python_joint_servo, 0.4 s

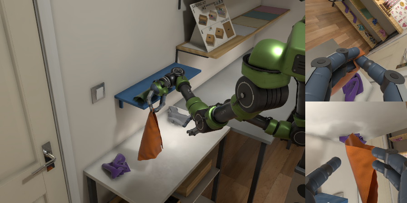R joints -16 -18 121 -5 -40 -110, 493 -36 195, 43 68 -59, -85 53 0, 48, tips 0 -33 145, 12 32 146, -12 32 146. L joints -30 39 66 -89 -111 -151, 580 139 358, -34 79 -51, 67 59 46, 0, tips 0 7 146, 12 -3 147, -12 -5 148. Torso joints 715. Camera -189 1071 1093, 55 -67 -50, -76 -64 1
right.servo_j([-0.271, -0.309, 2.104, -0.092, -0.692, -1.914])
right.gripper.move(0.048)
right.move_thumb(0.000, -0.033, 0.145)
right.move_index(0.012, 0.032, 0.146)
right.move_middle(-0.012, 0.032, 0.146)
left.servo_j([-0.515, 0.680, 1.153, -1.561, -1.933, -2.632])
left.gripper.move(0.000)
left.move_thumb(0.000, 0.007, 0.146)
left.move_index(0.012, -0.003, 0.147)
left.move_middle(-0.012, -0.005, 0.148)
torso.move(0.715)

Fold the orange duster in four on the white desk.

right.servo_j([-0.593, -0.302, 2.022, -0.699, -0.733, -1.187])
right.gripper.move(0.047)
right.move_middle(-0.012, 0.031, 0.146)
left.move_thumb(0.000, -0.007, 0.140)
left.move_index(0.012, 0.007, 0.142)
left.move_middle(-0.012, 0.007, 0.143)
